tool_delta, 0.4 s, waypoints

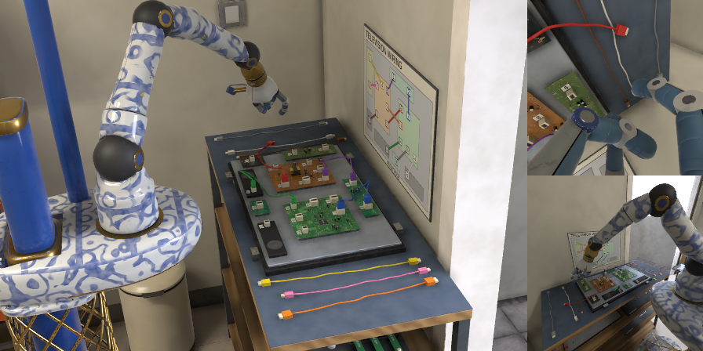R -35 895 1985, 22 87 43, 59 -47 66, 41, tips 0 28 103, 25 14 147, -25 14 147. Base. Camera 1053, -3 49 87, 100 6 0

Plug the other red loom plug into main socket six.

R556504621492501474501t500500500i500500500m500500500
